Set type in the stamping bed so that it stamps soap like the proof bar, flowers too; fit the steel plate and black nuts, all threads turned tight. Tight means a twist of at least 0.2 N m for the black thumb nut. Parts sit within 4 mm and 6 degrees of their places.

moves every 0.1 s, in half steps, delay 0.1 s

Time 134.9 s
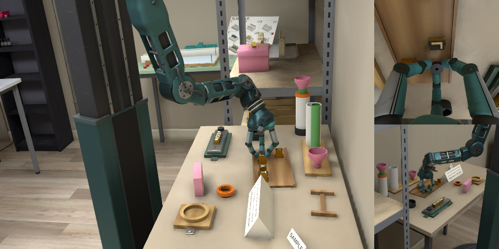C521 R552656561500600500423500564023t500480652i517510652m483510653e487583535

Rt500512495i485491492m516491491
R500490500
R500478500
R497462501500496496500
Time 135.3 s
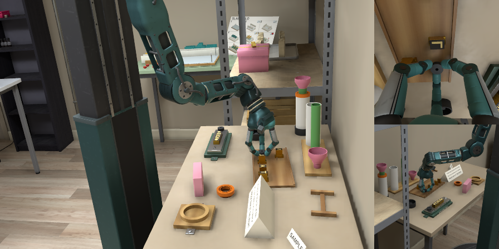C521 R552654561500600500423500564020t500482652i516509651m484509652e487583535

R490448502502488492500
R475446506506474483500
R458450509510456474500
R437464512510442469500
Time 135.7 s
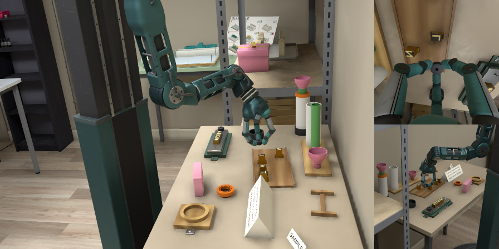C521 R549644562509599504415506552020t500482652i516509651m484509652e479584530

R421478518510430469500
R411490524503424479500
R409498528493422492500
R412504531481422507500
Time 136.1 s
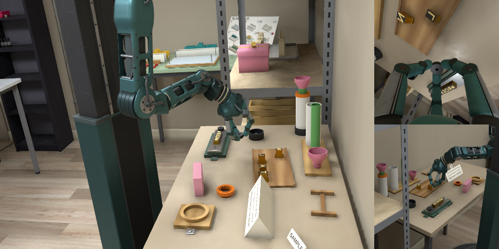C521 R532639567522596516402521503020t500482652i516509651m484509652e459584512

R418508532474428517500
R433514530473438520500
R447516524477452520500
R467516513485470513500
